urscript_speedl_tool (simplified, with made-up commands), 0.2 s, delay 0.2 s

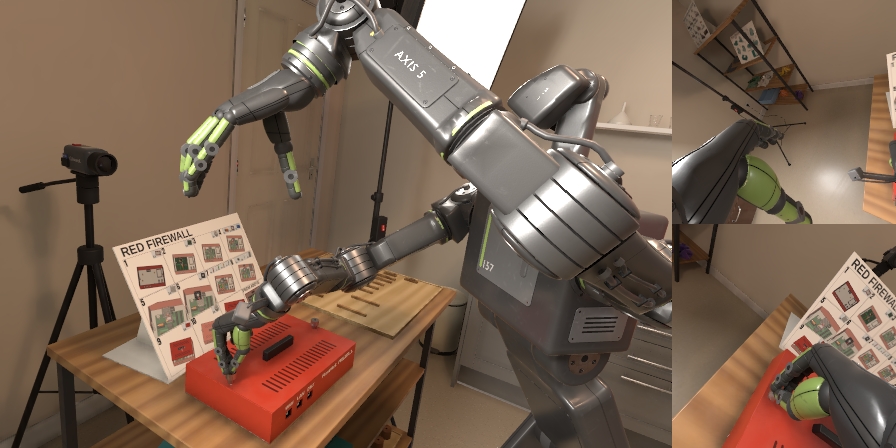R -142 459 665, 0 100 0, -89 0 46, 0, tips 15 45 122, 25 51 126, 6 51 124, -10 43 56, -22 42 51. L -97 91 484, 0 100 0, 97 0 23, 96, tips 15 12 123, 21 -106 124, 4 -106 125, -13 -107 122, -28 -104 102. Base. Camera 568, 3 25 97, 99 -11 0

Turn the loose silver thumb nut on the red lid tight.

right: speedl(in_tool([-0.010, 0.001, 0.000, 0.02, 0.01, -2.13]), a=5)
right: rq_move(255)
right: set_thumb([0.000, 0.000, 0.000])
right: set_index([0.000, 0.000, 0.000])
right: set_middle([0.000, 0.000, 0.000])
right: set_ring([0.000, 0.000, 0.000])
right: set_little([0.000, 0.000, 0.000])
left: speedl(in_tool([0.004, 0.001, -0.001, 0.00, 0.00, 0.00]), a=5)
left: rq_move(0)
left: set_thumb([0.000, 0.000, 0.000])
left: set_index([0.000, 0.000, 0.000])
left: set_middle([0.000, 0.000, 0.000])
left: set_ring([0.000, 0.000, 0.000])
left: set_little([0.000, 0.000, 0.000])
set_base([0.000, 0.000, 0.00])
